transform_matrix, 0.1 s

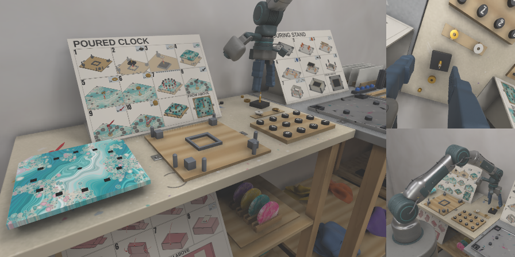R 611 -340 66, 2 9 -100, 22 97 9, 72. Base. Camera 253 497 280, 57 -72 -39, -79 -62 -2
matrix: -0.975 0.223 0.018 0.611 0.224 0.971 0.088 -0.340 0.002 0.090 -0.996 0.066; gripper: 0.072
base: 0.000 0.000 0.000

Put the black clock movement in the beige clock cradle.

matrix: -0.975 0.223 0.018 0.610 0.224 0.971 0.088 -0.339 0.002 0.090 -0.996 0.062; gripper: 0.068
